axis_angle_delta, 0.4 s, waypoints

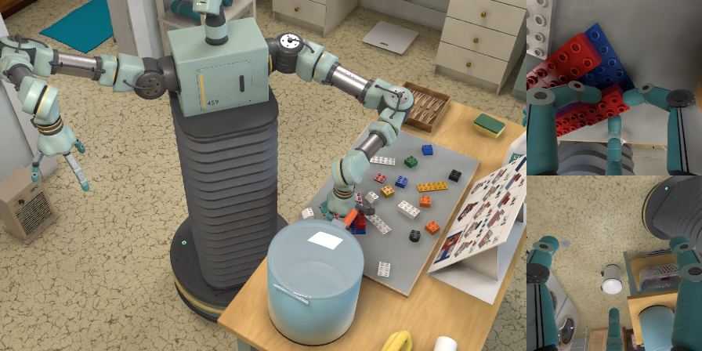R 320 -478 339, 0 0 -100, 0 100 0, 142, tips 0 -82 147, 71 41 147, -71 41 147. L 463 249 32, -4 0 -100, 95 -30 -4, 31, tips 0 20 132, 23 -13 132, -21 -12 132. Base. Camera 1474 -262 1426, -66 18 -73, 28 96 -1

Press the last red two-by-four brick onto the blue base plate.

right position: 0.0 0.0 0.0; rotation: -0.98 0.19 -0.02 0.1
left position: 0.0 0.0 -0.4; rotation: -0.38 -0.91 0.14 0.1; gripper: 1.6; thumb: 0.0 -0.1 -0.1; index: -0.3 0.1 -0.2; middle: 0.3 0.0 -0.2
base: 0.0 0.0 0.0
